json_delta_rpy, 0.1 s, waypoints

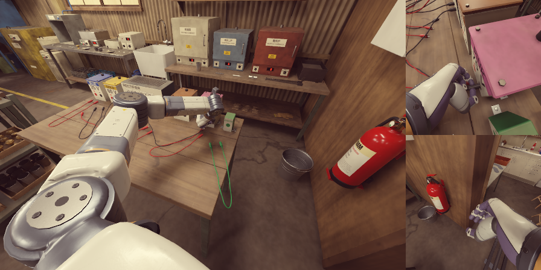R 523 -289 303, 42 28 -86, 55 -84 0, 22, tips 15 29 124, 21 65 126, 4 65 125, -12 66 122, -28 68 109. L 664 447 36, 54 -8 -84, 32 -90 30, 0, tips 15 -36 105, 18 -57 108, 6 -45 63, -10 -43 56, -22 -42 51. Base. Head 39 41. Camera 113 52 543, 59 47 -66, 62 -78 0

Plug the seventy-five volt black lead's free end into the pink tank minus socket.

{"right": {"position": {"x": -1.6, "y": -1.2, "z": 0.0}, "rotation": {"roll": -0.5, "pitch": 0.1, "yaw": 0.3}, "thumb": {"thumb_x": 0.0, "thumb_y": -0.3, "thumb_z": 0.0}, "index": {"index_x": 0.0, "index_y": -0.1, "index_z": 0.3}, "middle": {"middle_x": 0.0, "middle_y": -0.5, "middle_z": 0.4}, "ring": {"ring_x": 0.0, "ring_y": 0.1, "ring_z": 0.0}, "little": {"little_x": 0.1, "little_y": -0.2, "little_z": 0.0}}, "left": {"position": {"x": 14.4, "y": 1.2, "z": 2.0}, "rotation": {"roll": 0.1, "pitch": 0.3, "yaw": -0.3}, "thumb": {"thumb_x": 6.1, "thumb_y": -23.8, "thumb_z": -16.5}, "index": {"index_x": 6.2, "index_y": 24.6, "index_z": -19.2}, "middle": {"middle_x": 0.0, "middle_y": 0.0, "middle_z": -0.1}, "ring": {"ring_x": -0.1, "ring_y": -0.3, "ring_z": -0.4}, "little": {"little_x": 0.8, "little_y": 1.1, "little_z": 1.4}}, "base": {"forward": 0.1, "left": 0.1, "turn_left": 0.0}, "head": {"pan": 0.2, "tilt": 0.4}}
